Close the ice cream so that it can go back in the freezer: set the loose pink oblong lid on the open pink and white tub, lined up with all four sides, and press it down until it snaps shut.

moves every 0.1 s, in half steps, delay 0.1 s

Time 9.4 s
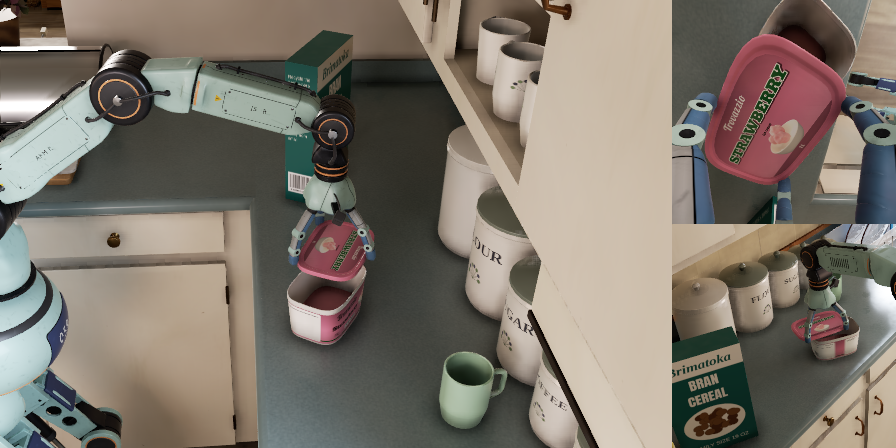C533 R505706546497600501407497536142t500414645i566537646m434538646e420630551

R489520458498510501500
R493518476
R497510490
R501504497
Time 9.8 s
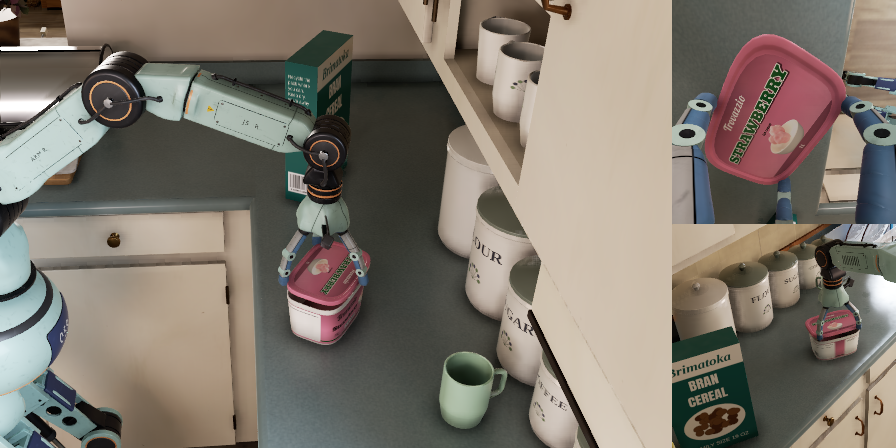C533 R502710536497600501410497543142t500414645i566537646m434538646e419630547

hold
hold
hold
R498502501499502498500
R497504502498504497500
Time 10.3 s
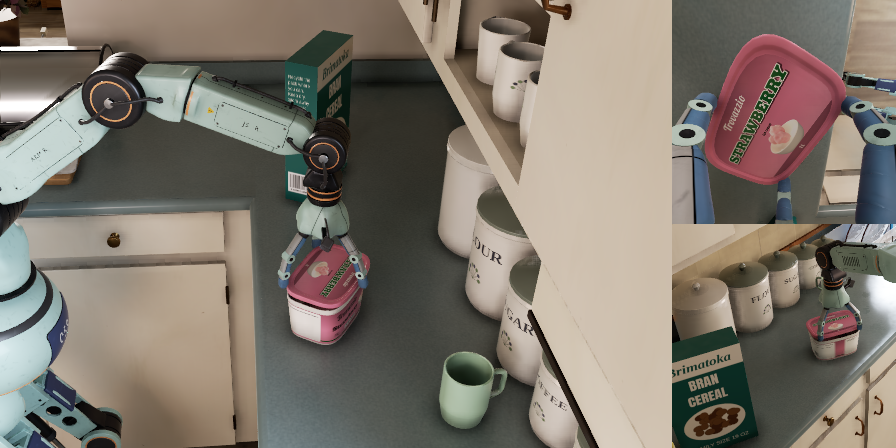C533 R502710536497600500410497543142t500414645i566537646m434538646e419630547

R496506505497504495500
R498506504497504495500
R497508502
R498510501
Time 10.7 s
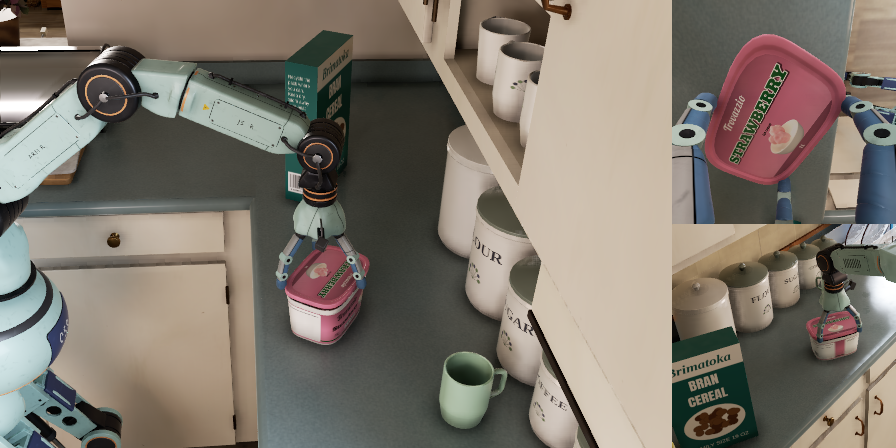C533 R502712536500600499411501546142t500414645i566537646m434538646e417627548

R500510500
R502510499
R500510500
R500508500
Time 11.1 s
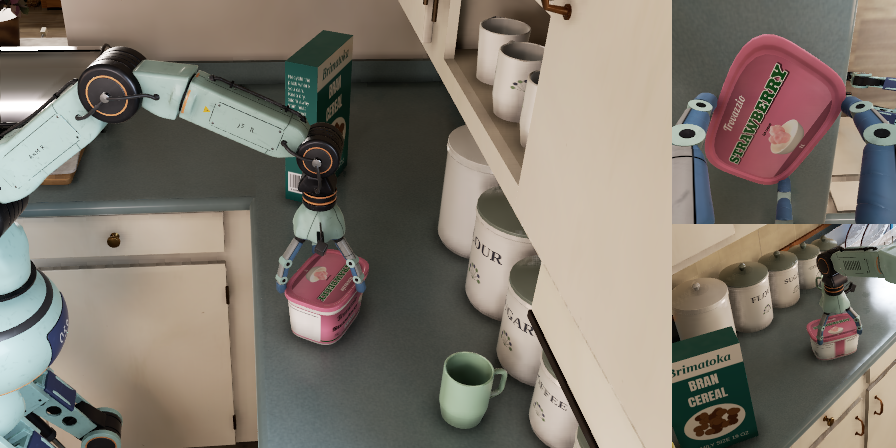C533 R502714536500600498411501546142t500414645i566537646m434538646e417628548

R500506500
R500506500
R500508500
R500510500
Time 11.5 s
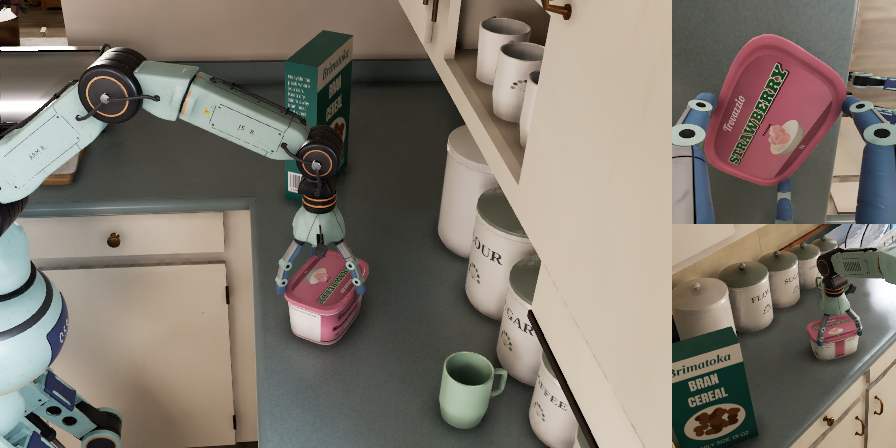C533 R502715536500600499411501546142t500414645i567537646m434538646e418628548

R500500500
hold
hold
hold
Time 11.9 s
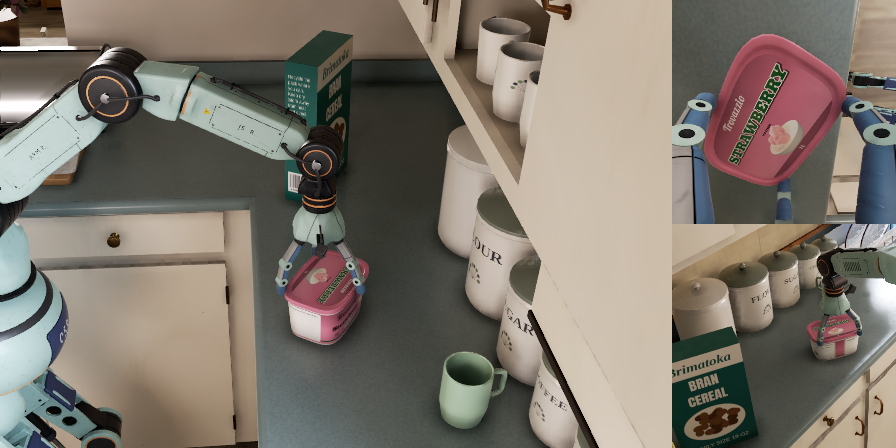C533 R502715536500600499411501546142t500413644i566537647m434538646e418628548

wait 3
R500502500t501520506i486488503m513486503
R498504501t501530507i473480503m525478503
R498506501501500502500t501537508i465475502m533473502
R498510501t501538507i468475501
R498514501t501535508i471474501m530473502
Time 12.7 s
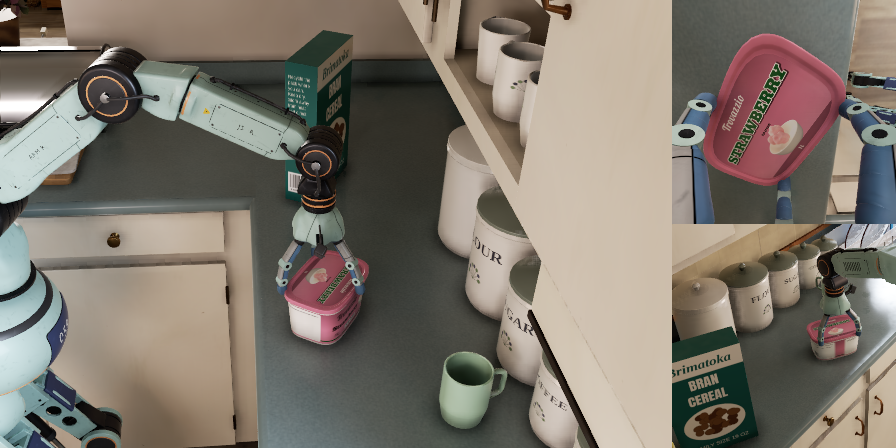C533 R501715536500600499411501546138t500413645i561537648m437537647e418628548

R498518501502500503500i473474500m529473501
R500520500t501536508i474474501m528473501
R500524500
Rt500534508i464479500m538479500
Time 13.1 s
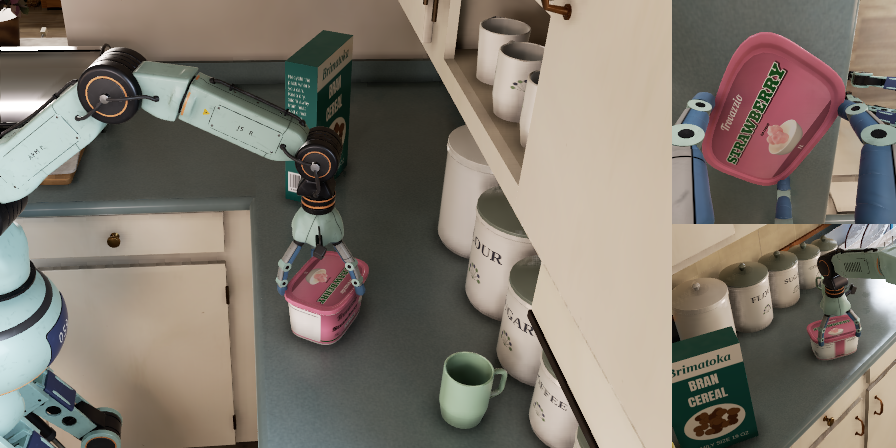C533 R501716536500600499411501546138t500412644i561535647m437536647e418628548

R501522502
hold
hold
Ri475476499m524476500
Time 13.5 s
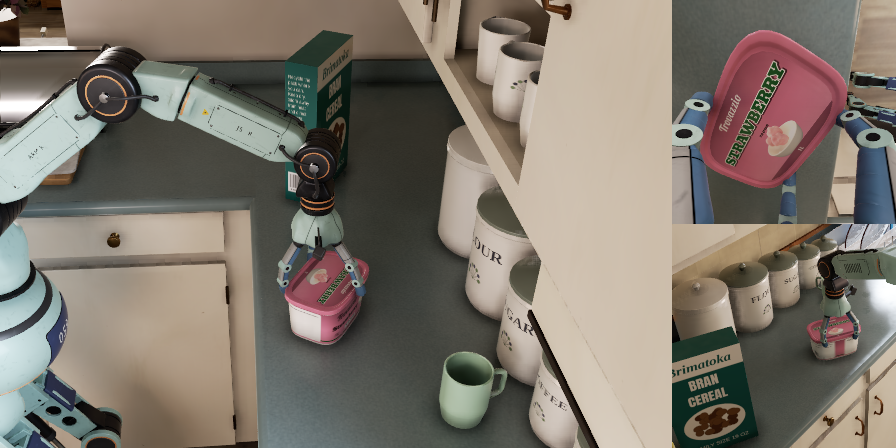C533 R501716536501600499411502546127t500411643i550537649m450538648e418628548

Rt500525508i481482500m518482500
R502512499t500509504i494494501m506494501
R502508499t500499500i501501500m499501500
R502506499t500497499i503502500m497502500
R502504499t500496498i504502501m496502501
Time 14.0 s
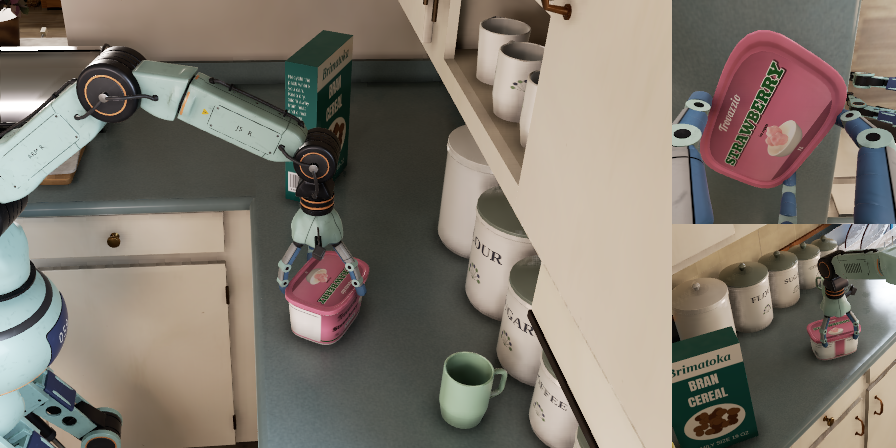C533 R501716536501600499411501546131t500408642i552539649m449539648e418628548

R500500500t500490492i525509493m474510493
R500498500i529509490m470509490
R500498500501500502500t500498498i521506492m478505492
R500498500t500506504i509501496m492500496
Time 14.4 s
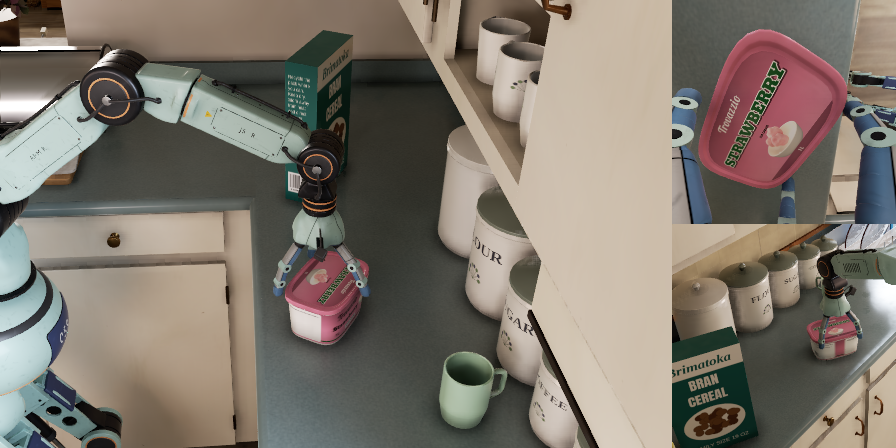C533 R501716536499600500411499546142t500399635i575547643m424548643e419629548

R500492500
R500480500t500506503m500499500
R500458500
R496438500501500497500t500502501
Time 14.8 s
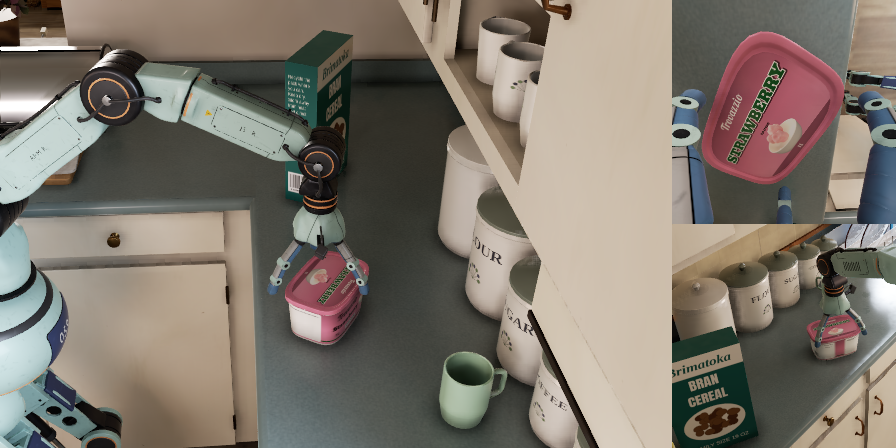C533 R501714536499600500411499546142t500406640i579546641m421547641e418629548

R478426501499500487500
R460422503498500476500
R447428505497500467500
R441442506498500464500
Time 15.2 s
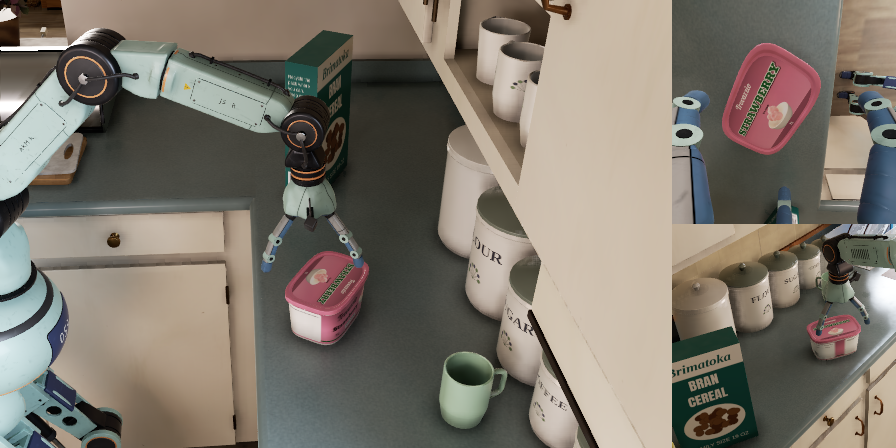C533 R497699537508600499411508546142t500408641i580546641m421546641e407618549

R440456505498500464500
R445462504497500467500
R454468504497500471500
R463474503499500478500
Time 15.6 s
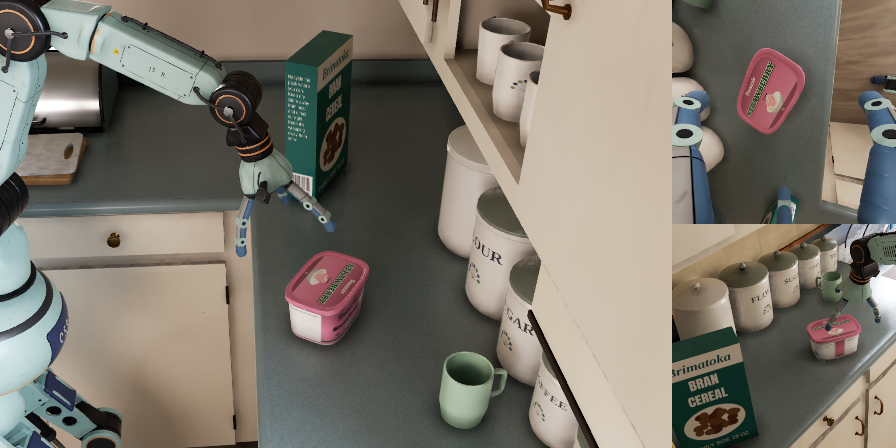C533 R486688538534594497417532545142t500408641i580546641m421546641e381603553

R473482502500500484500
R482488501498500489500
R492494502
hold
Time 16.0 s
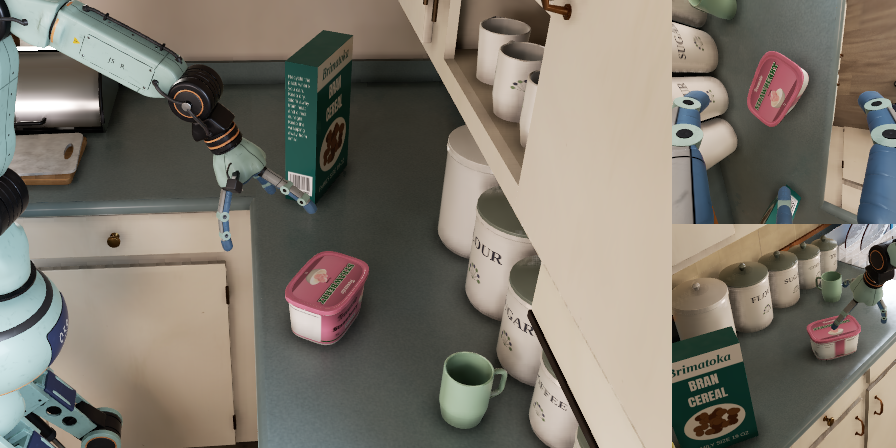C533 R480683538547588496422544545142t500408641i580546641m421546641e368599554

R500500500500500500500
hold
R500500500
hold
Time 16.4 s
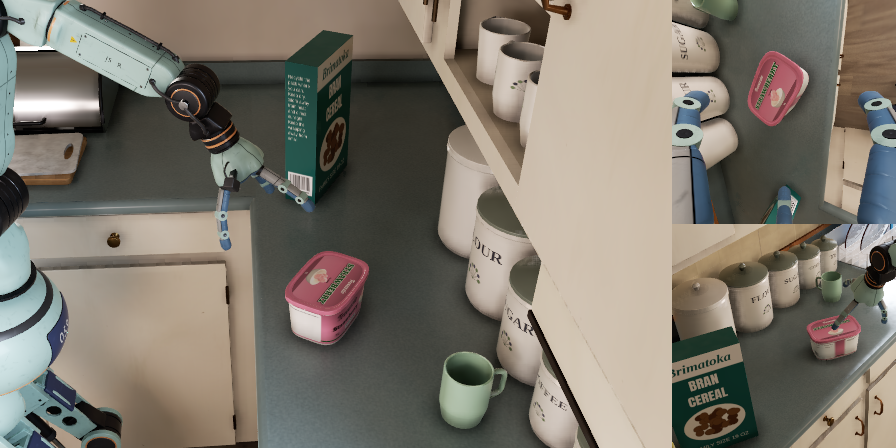C533 R480683539547588495422544545142t500408641i580546641m421546641e368599554

hold
hold
hold
hold
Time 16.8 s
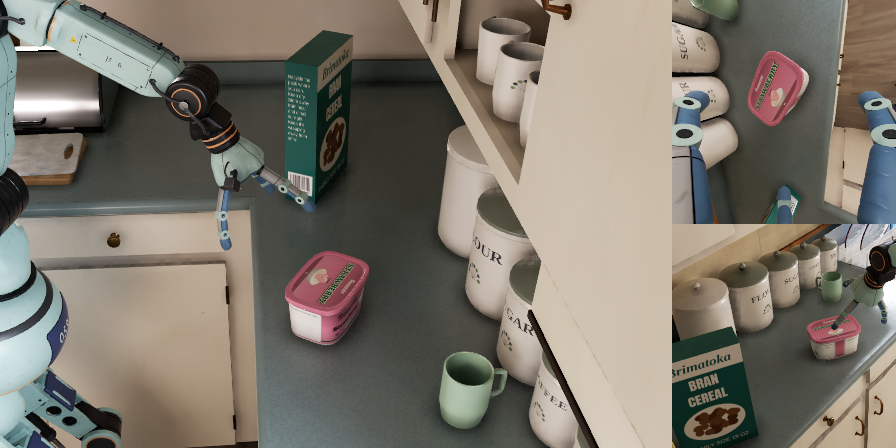C533 R480683539547588495422544545142t500408641i580546641m421546641e368599554

hold
hold
hold
hold
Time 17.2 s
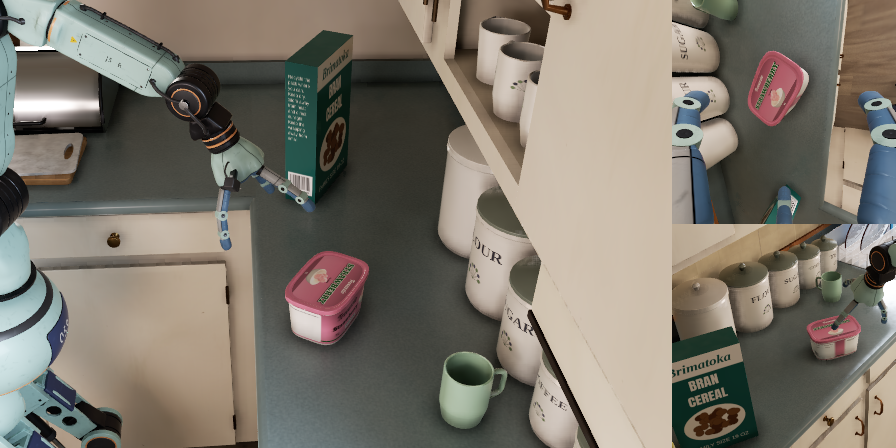C533 R480683539547588495422544545142t500408641i580546641m421546641e368599554

hold
hold
hold
hold
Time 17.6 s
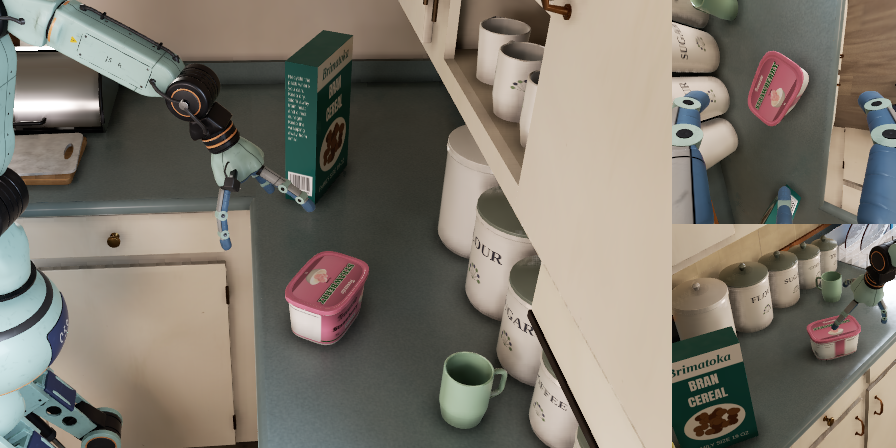C533 R480683539547588495422544545142t500408641i580546641m421546641e368599554

done
